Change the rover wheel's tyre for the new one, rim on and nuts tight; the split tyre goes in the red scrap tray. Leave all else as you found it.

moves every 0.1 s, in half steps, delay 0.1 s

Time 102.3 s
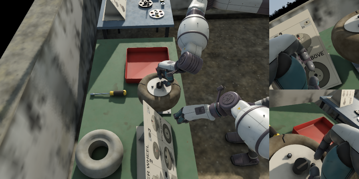C553 R529715426487599494456500590008t524538633i526578635m509554593e585643510 L551722370478597511597521509006t524461633i526423636m509445593e629630263

L482440430495522530500e627548439
L481440446495520528500
L479442458497518524500
L481452472496514520500
L484456480498512516500
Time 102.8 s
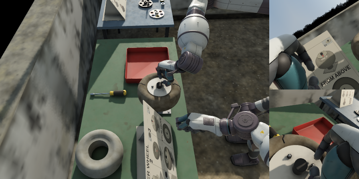C553 R529714426487599494456500590008t524538633i526578635m509554593e586642510 L545705351455588512588546487006t524461633i526423636m509445593e658638248

L488468486498508512500
L492478490498506510500
L496488494
hold
hold
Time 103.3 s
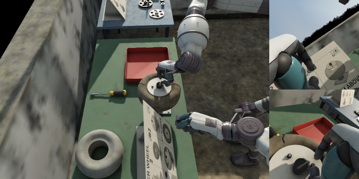C553 R529715426487599494456500590008t524538633i526578635m509554593e586642510 L541696346446583515580556478006t524461633i526423636m509445593e664638246

hold
R500502500
R500504500
R500504500
R500506500
R500506500
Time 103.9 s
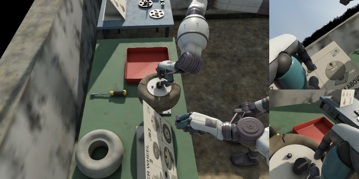C553 R529715426487599494456500590008t524538633i526578635m509554593e586643510 L541696346445583515580556478006t524461633i526423636m509445593e664638246

R500506500
R500504500
R500506500
R500506500
R500506500
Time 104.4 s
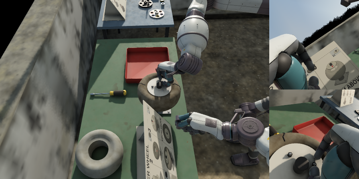C553 R529717426487599494456500590008t524538633i526578635m509554593e586644510 L541696346445583515580556478006t524461633i526423636m509445593e664638246

R500504500
R500506500
R500506500
R500500500
hold
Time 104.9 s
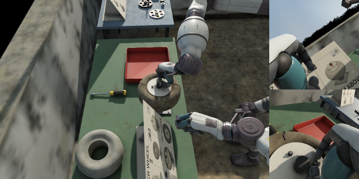C553 R529718426487599494456500590008t524538633i526578635m509554593e586644510 L541695346445583515580557478006t524461633i526423636m509445593e664638246

hold
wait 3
R500500502t500503500i500498500
R500500504500504500500t500501500
R502500502500526500500t500503499i500498499m500500499e491490478
R502500498500548500500t500505498i500496498m500500496e483464450
